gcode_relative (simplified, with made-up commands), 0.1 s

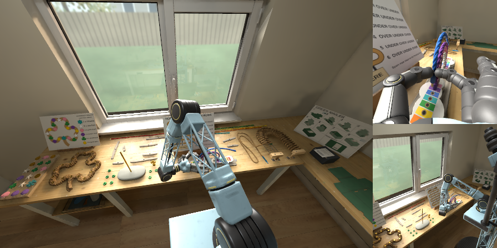R 547 -12 108, 30 -95 -6, -95 -30 0, 2, tips 0 -15 160, 30 105 171, 0 10 161, -30 104 171. Base. Camera 24 188 905, 75 -14 -65, -19 -98 0

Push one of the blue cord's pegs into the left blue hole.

G91 G1 X-0.2 Y0.5 Z-0.9 A-0.1 B-0.2 C0.0 S0.0
